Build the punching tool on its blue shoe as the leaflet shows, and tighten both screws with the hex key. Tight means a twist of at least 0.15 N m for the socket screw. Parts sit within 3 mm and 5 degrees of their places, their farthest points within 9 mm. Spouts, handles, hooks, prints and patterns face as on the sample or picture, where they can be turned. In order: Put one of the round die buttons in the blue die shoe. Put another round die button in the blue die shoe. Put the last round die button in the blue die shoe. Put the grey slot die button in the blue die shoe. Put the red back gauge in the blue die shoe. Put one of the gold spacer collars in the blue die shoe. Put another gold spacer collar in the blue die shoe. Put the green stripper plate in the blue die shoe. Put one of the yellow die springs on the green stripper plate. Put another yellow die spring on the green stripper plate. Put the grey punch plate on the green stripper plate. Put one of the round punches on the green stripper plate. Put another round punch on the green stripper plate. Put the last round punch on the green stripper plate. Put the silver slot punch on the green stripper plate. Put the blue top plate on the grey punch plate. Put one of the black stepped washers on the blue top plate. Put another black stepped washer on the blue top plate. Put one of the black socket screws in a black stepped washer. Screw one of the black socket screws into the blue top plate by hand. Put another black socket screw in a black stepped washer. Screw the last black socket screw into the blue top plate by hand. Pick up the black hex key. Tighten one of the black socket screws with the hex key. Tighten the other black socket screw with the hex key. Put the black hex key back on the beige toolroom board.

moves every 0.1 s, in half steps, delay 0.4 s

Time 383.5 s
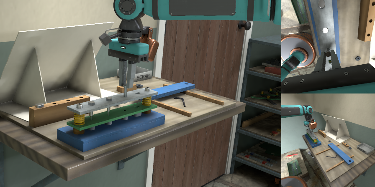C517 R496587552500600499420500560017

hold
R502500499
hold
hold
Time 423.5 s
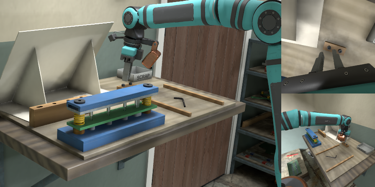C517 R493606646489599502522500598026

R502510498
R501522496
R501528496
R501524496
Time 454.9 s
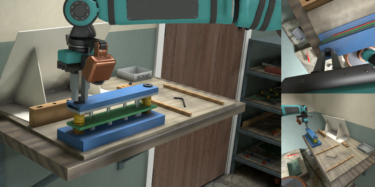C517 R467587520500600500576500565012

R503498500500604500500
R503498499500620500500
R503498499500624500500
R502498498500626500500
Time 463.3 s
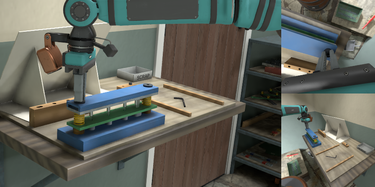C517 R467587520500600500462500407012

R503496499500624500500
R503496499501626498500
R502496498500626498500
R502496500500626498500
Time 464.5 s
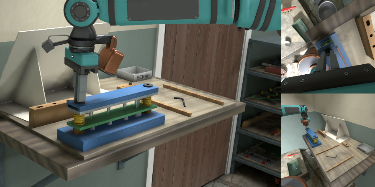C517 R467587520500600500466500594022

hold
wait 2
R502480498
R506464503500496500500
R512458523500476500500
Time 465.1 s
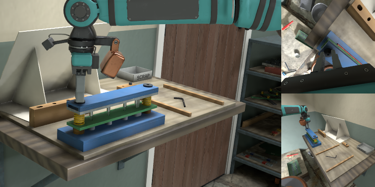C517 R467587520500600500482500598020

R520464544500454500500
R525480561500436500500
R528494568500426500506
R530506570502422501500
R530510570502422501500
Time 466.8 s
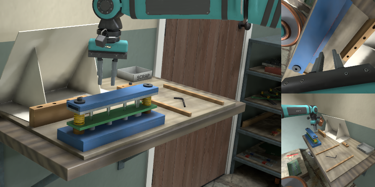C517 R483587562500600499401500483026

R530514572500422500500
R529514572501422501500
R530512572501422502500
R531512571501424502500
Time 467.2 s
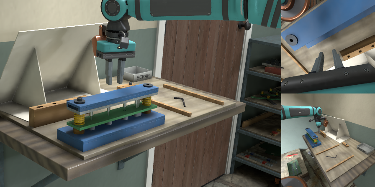C517 R488590576500600500422500438026

R527512572500424500500
R525514572500422500500
R522514573502422500500
R521512574502422500500
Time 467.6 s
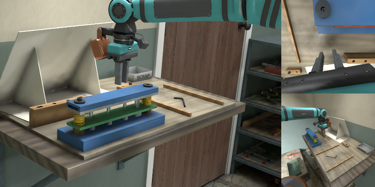C517 R493593589500600500461500408026

R517512575502422500500
R514514577500422500500
R511514576500422500500
R510512576500422500500
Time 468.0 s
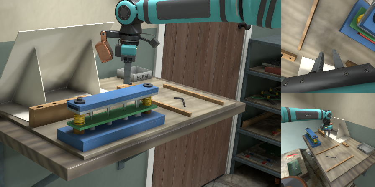C517 R497596603500600500510500400026

R508512577502422501500
R508512577502422501500
R505514576500422500500
R504514578500422500500
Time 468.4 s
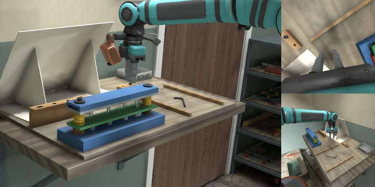C517 R499599617500600499557499418026

R502512578502424499500
R503512579502424499500
R500512579502422499500
R500514577500424500500
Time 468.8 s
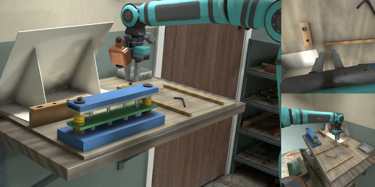C517 R500602632500600499589500455026

R498510562500438500500
R500506544500456500500
R502502523502476500500
R502498509
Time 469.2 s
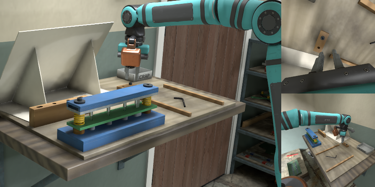C517 R500605647500600500600500503026

hold
hold
hold
R501510496
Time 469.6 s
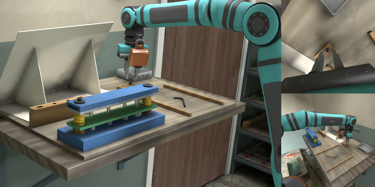C517 R499607655501600500596500529026

R499522496
R501528496
R501524498
R502514499
hold
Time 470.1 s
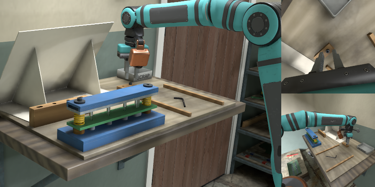C517 R499608654501600500596499529026

hold
R502498499499500502474
hold
hold
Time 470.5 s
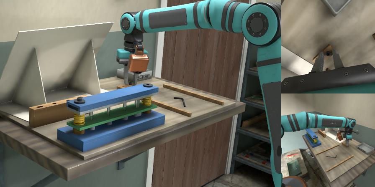C517 R499612654501600500596499529026

hold
hold
hold
R502482499
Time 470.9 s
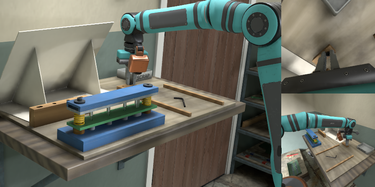C517 R499612654500600500596500529012

R502464499
R502440499
R504428495
R505422476500496500500
R510422453500494500500
R514434421500490500500
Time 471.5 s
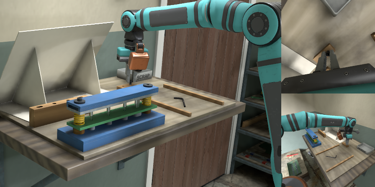C517 R499607654500600500596500529012

R519448397500488500500
R521462383500486500500
R521466378500484500500
R522470378500484500500
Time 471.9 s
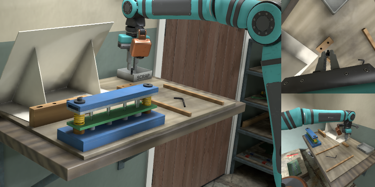C517 R500594647500600500595500532012

R523470377498484499500
R523468376498486499500
R522468377498486499500
R522468379499486502500
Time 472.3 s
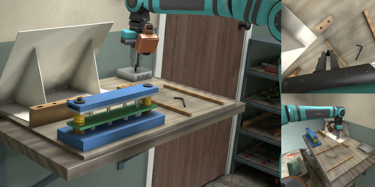C517 R504587625500600501591500541012

R523470378499484502500
R522468377499484502500
R521470377498486499500
R520480384498486499500
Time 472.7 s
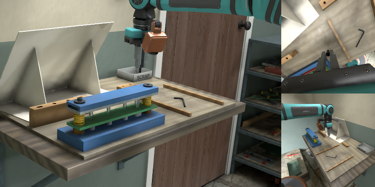C517 R507582602500600501587499550012

R519492397498488499500
R515506427497490500500
R509516457
R504516485
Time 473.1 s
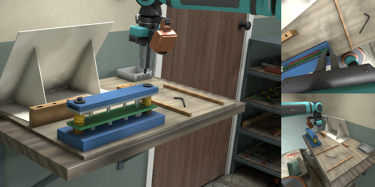C517 R511577580500600501582499558012

R501508496500500500500
hold
hold
hold
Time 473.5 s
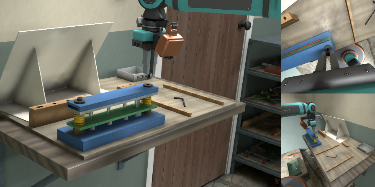C517 R513580570500600500579500561012

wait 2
R504504498502500501500
R504512498
R504516498500500503500
R503516500
R501516498
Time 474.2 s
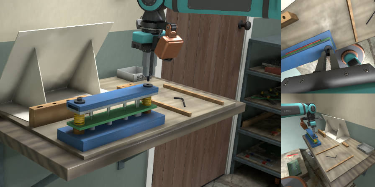C517 R512580570500600500579500561012

R501516498
R501514498
R503510500
hold
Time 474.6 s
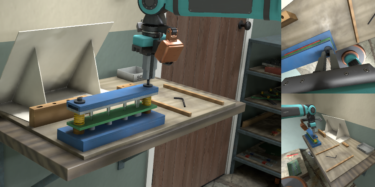C517 R513583570499600500579501561012

hold
R503500500500544500500
R504500498498588499500
R504500498498618499500
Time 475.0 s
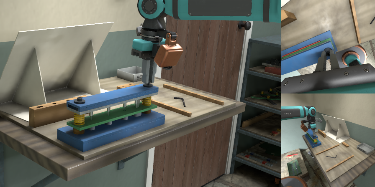C517 R513586570499600500579501561012

R503500499498624499500
R502500498498626500500
R502500498500626500500
R504500499500626500500
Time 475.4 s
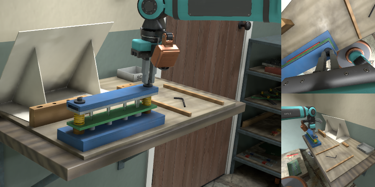C517 R513586570499600500595500532012

R504500499500626500500
R503498498500626500500
R504498499500626500500
R503498499500626500500
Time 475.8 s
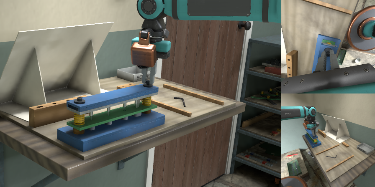C517 R513586570500600500589500454012

R503498499500624500500
R502498498500624500500
R502498498500624500500
R502498500500624500500
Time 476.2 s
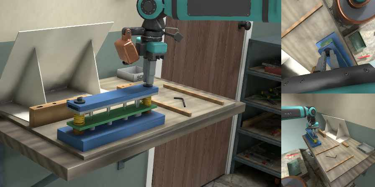C517 R513586570500600500528500404012

R502498499500624500500
R502498499500624500500
R501498499500624500500
R503498499500624500500
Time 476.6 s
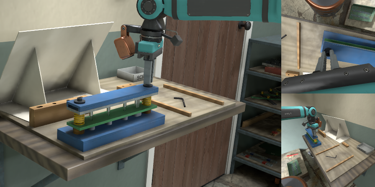C517 R513586570500600500451500413012

R503498499500624500500
R502498498500624500500
R502498498500624500500
R502496500500624500500
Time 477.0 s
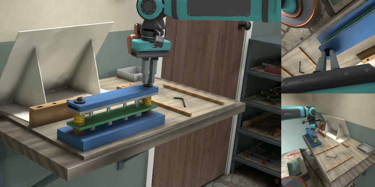C517 R513586570500600500403500474012

R502496499500624500500
R502496499500624500500
R501496499500624500500
R503496499500624500500
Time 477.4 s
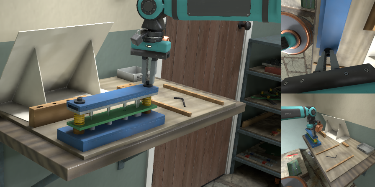C517 R513586570500600500414500551012

R503496499500618500500
R502496498500580500500
R502496500500538500500
hold
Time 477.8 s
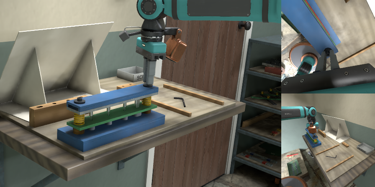C517 R513586570500600500477500597012

hold
hold
R502496500500502500510
R502496500500502500506
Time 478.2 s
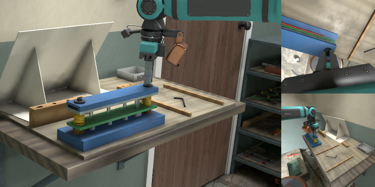C517 R513586570500600500522500598012

hold
hold
R503498497500476500500
R501498498500434502500
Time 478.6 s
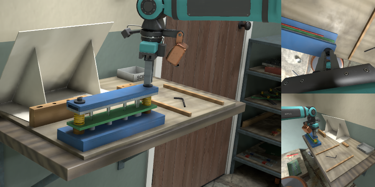C517 R513586570500600500523500597022

R502498500500398502500
R502498500500380500500
R502498498500376500500
R503498499500376500500
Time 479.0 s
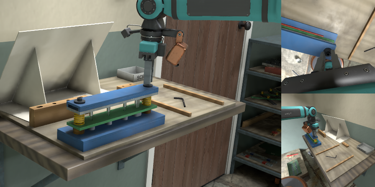C517 R513586570500600500514500599018

R504496497502378501500
R504496498502378501500
R503496498501376502500
R502498499500376500500
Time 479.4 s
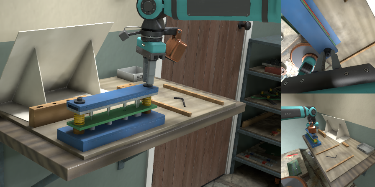C517 R512586570500600500443500582018

R502498499500378500500
R502498500500378500500
R502498498500378502500
R503498499499376502500
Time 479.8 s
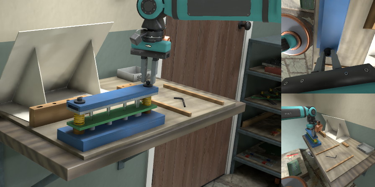C517 R513586570500600500401500517018

R503498499500376500500
R503498500500376500500
R502498499500378500500
R504496498501378502500
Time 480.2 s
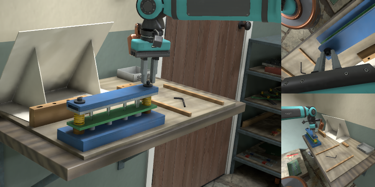C517 R512586570500600500419500442018

R504496499501378502500
R504496500500376500500
R502498500500376500500
R503498499500378500500
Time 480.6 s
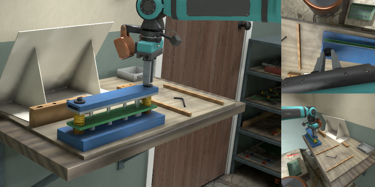C517 R512586570501600500484500401018

R503498499500378500500
R501498499500378500500
R502498499500376500500
R502498499500376500500
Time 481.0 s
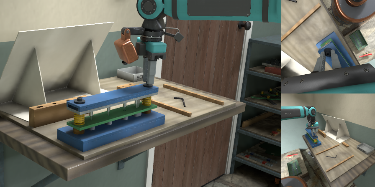C517 R512586570500600500559500420018

R504496499500400500500
R502498500500444500500
R502498498500480500500
hold
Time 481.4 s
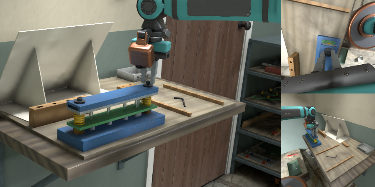C517 R512586570500600500599500486018

R502496498500500500482
hold
hold
hold
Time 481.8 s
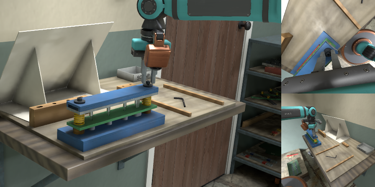C517 R512586570500600500598500521018

R502496498500524500500
R502496498500566500500
R502498498500602500500
R502498500500618500500
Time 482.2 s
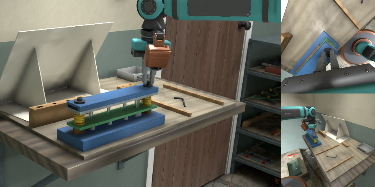C517 R513586570500600500598500521012

R502498500500622500500
R502498499500624500500
R502498499500624500500
R501498499500622500500
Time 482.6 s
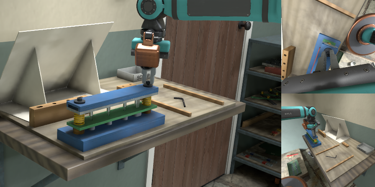C517 R513586570500600500595500467012

R503498500500622500500
R503498499500622500500
R502498499500624500500
R502498498502624500500
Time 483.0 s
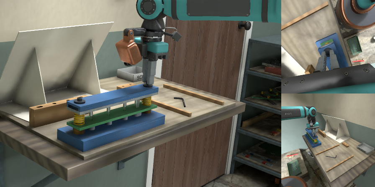C517 R513586570501600500543499410012

R502498500502624500500
R502498499500622500500
R502498499500622500500
R501498499500622500500
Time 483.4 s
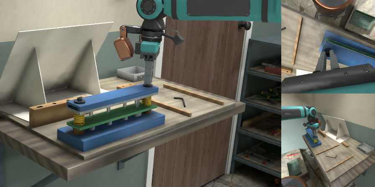C517 R513586570500600499466500406012

R503498500500624500500
R503498499500624500500
R502498499500624498500
R502498498500622498500
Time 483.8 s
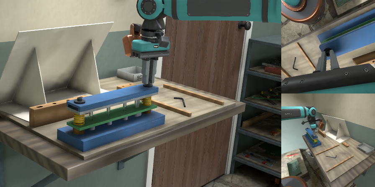C517 R513586570500600499409500458012

R502498500500622500500
R502498499500622500500
R502498499500624500500
R501498499500624500500
